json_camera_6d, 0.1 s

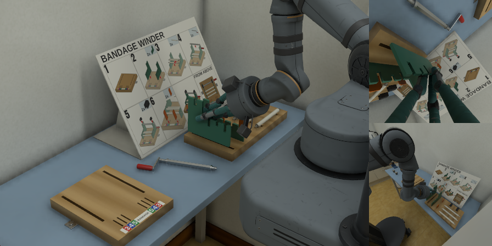R 50 -19 1387, -65 25 72, -62 38 -69, 11. Base. Camera 766, 0 -87 -49
{"arm": {"position": [0.050, -0.019, 1.387], "rotation": [0.451, 0.888, 0.092, -0.615, 0.383, -0.689], "gripper": 0.011}, "base": [0.000, 0.000, 0.000]}

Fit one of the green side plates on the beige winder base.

{"arm": {"position": [0.017, -0.008, 1.357], "rotation": [0.451, 0.888, 0.093, -0.615, 0.384, -0.688], "gripper": 0.000}, "base": [0.000, 0.000, 0.000]}
